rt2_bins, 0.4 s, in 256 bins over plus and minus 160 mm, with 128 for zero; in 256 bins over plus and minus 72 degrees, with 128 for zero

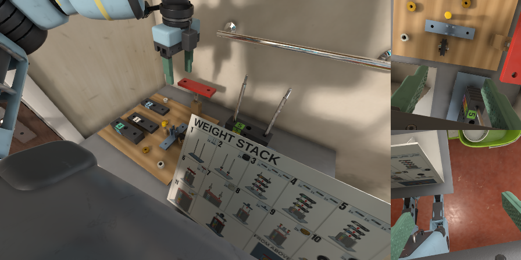R 280 -292 367, -1 0 -100, 0 -100 0, 110. L 509 257 310, 5 8 -100, 98 -17 3, 68. Base. Head 27 48. Camera 173 36 514, 60 30 -74, 45 -89 0

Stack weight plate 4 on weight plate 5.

0 128 128 128 128 128 128 0 105 196 86 128 130 130 98 128 128 128 128 128
